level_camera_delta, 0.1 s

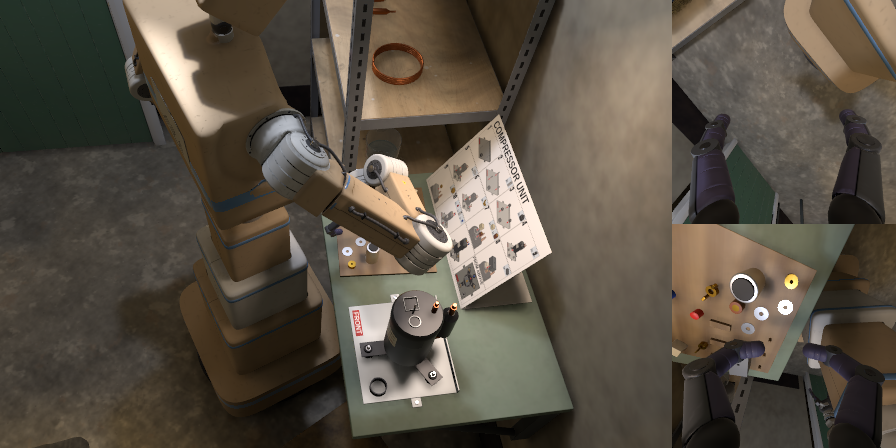R 83 1270 810, -6 98 16, -92 0 -38, 40, tips 0 -28 130, 0 28 130. L -326 1539 1211, 3 100 9, -26 9 -96, 126, tips 0 74 146, 0 -73 147. Base. Camera 2181, 3 84 55, 100 -4 0

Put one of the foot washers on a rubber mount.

R503528500500501500499t500501500i500500500 L500500500t500501500i500500500 B500500500
